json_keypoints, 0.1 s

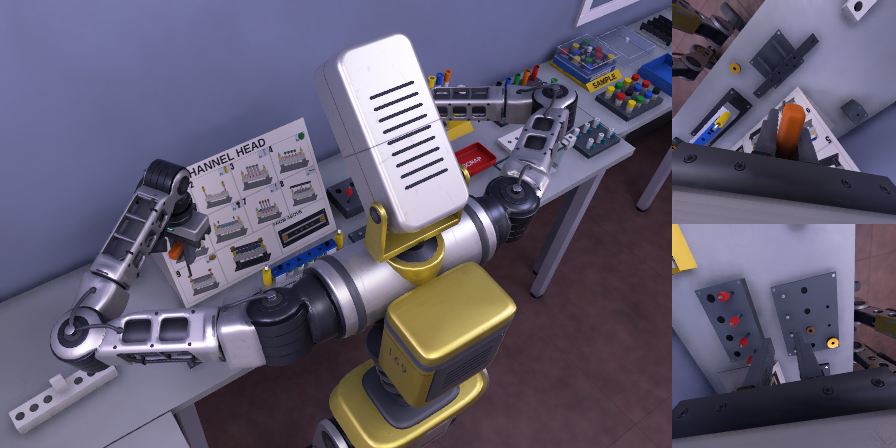R 408 -289 172, 0 0 -100, -100 -3 0, 26. L 386 255 242, 0 1 -100, 81 58 0, 15. Base. Camera -383 428 1216, 54 -37 -76, -53 -84 3
{"right": {"points": [407.8, -288.8, 291.9, 430.7, -288.2, 171.9, 384.6, -289.7, 171.9]}, "left": {"points": [385.7, 253.9, 362.5, 400.1, 264.7, 242.6, 371.5, 244.4, 242.4]}, "base": [0.0, 0.0, 0.000]}

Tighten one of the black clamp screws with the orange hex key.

{"right": {"points": [407.9, -288.8, 292.1, 430.8, -288.2, 172.1, 384.7, -289.7, 172.2]}, "left": {"points": [374.8, 208.1, 362.5, 380.0, 216.2, 242.5, 369.7, 199.1, 242.5]}, "base": [0.1, 0.0, 0.000]}
